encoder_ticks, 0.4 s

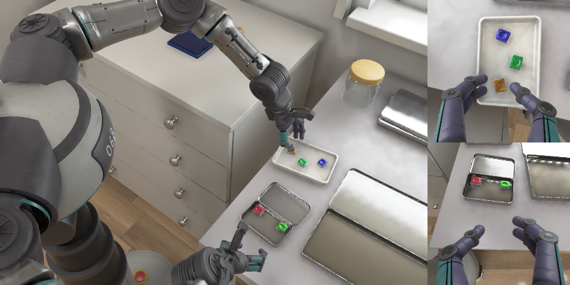R joints 76 57 68 126 -160 -37 140, 327 -99 55, 53 47 -70, 76 -64 14, 30, tips 0 -21 96, 8 20 97, -8 20 97. L joints 97 24 45 71 -79 -30 96, 477 147 45, 39 -16 -91, -61 -78 -13, 24, tips 0 18 96, 8 -17 97, -8 -17 97. Torso joints 281. Camera 228 -396 713, 8 64 -76, 99 -13 0
2917,2692,2823,3486,233,1626,3644,30,0,-21,96,8,20,97,-8,20,97,3154,2320,2561,2855,1154,1705,3144,24,0,18,96,8,-17,97,-8,-17,97,281

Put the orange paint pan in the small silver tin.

2917,2692,2823,3486,233,1626,3644,30,0,-21,96,8,21,97,-8,21,97,3100,2297,2557,2801,1160,1735,3127,12,0,11,96,8,-12,97,-8,-12,97,281
